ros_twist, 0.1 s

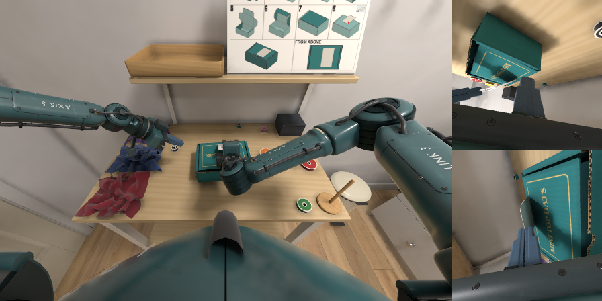R 492 -11 139, 89 7 -45, -45 -4 -89, 0. L 521 172 145, 33 -58 -74, 88 47 2, 0. Base. Head 0 46. Camera 110 0 527, 70 0 -72, 0 -100 0

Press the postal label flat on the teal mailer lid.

right_twist: {linear: {x: -0.034, y: -0.001, z: -0.056}, angular: {x: 0.05, y: -0.25, z: 0.00}}
right_gripper: {position: 0.000}
left_twist: {linear: {x: 0.034, y: -0.110, z: -0.010}, angular: {x: -0.04, y: 0.00, z: 0.09}}
left_gripper: {position: 0.000}
cmd_vel: {linear: {x: 0.000, y: 0.000}, angular: {z: 0.00}}
head: {pan: 0.00, tilt: 0.00}
